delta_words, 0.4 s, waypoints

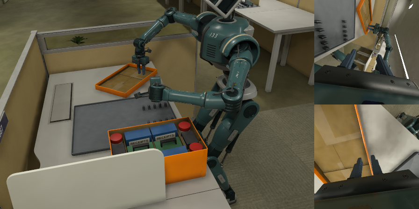R -142 852 1775, 0 100 1, 86 1 -52, 26. L -38 663 1225, -6 34 94, -1 -94 34, 61. Base. Camera 949, -2 53 85, 100 4 0

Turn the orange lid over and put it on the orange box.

R right 1 down 77 tipnear 1 L right 0 B500500500
